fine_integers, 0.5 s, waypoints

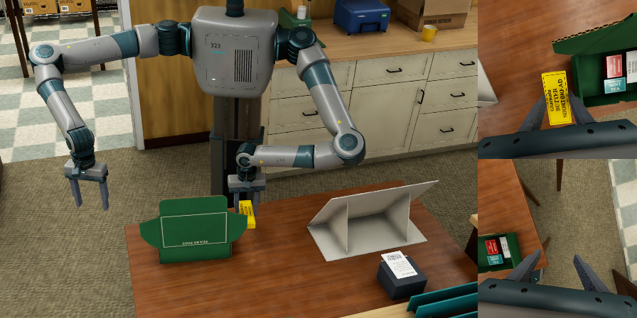R 546 -420 237, 0 0 -100, -6 -100 0, 84. L 393 90 125, -1 1 -100, 23 -97 -1, 53. Base. Camera 1772 192 1339, -81 -8 -58, -11 99 2
54607,-42042,23689,31397,-870,58,8429,39325,8977,12491,-31089,-3632,63,5342,0,0,0

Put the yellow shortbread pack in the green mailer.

54591,-42057,23689,31394,-872,56,8429,44755,-3093,10911,-31117,-3889,53,4352,5,-14,-4
